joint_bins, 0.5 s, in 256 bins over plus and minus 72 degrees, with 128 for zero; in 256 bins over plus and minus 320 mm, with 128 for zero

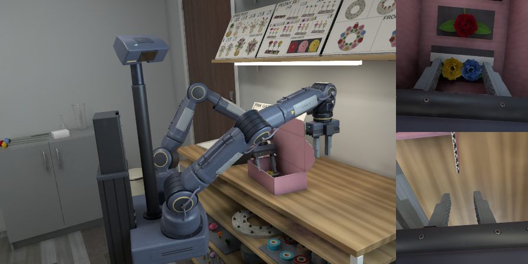R joints 3 45 32 41 -42 104 -80, 595 -226 181, 0 0 -100, 100 6 0, 35. L joints -27 36 -23 92 21 54 -91, 503 61 25, 3 -41 -91, -100 -6 0, 61. Torso joints 360. Base. Camera -84 -1265 579, 20 95 -24, 97 -23 -8

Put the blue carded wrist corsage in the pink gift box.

128 128 128 128 128 128 128 80 128 128 128 128 128 128 128 177 128 128 128 128
